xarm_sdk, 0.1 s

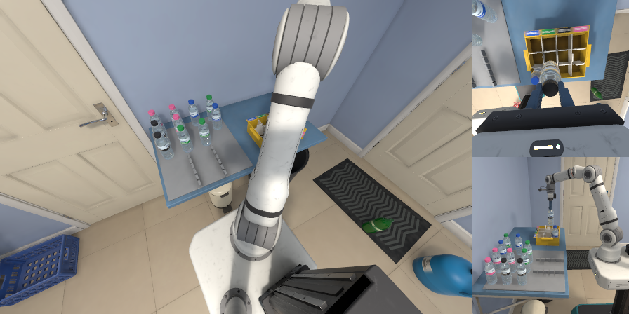R 443 -402 318, 2 0 -100, -6 -100 0, 30. Base. Camera -12 112 692, 52 -30 -80, -50 -86 0
arm.set_servo_cartesian([442.9, -402.5, 318.2, 180.0, -1.1, -3.5])
arm.set_gripper_position(235)
base.move(0.0, 0.0, 0.0)

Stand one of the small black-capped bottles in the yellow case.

arm.set_servo_cartesian([412.3, -443.5, 304.9, 179.8, -1.0, -3.5])
arm.set_gripper_position(143)
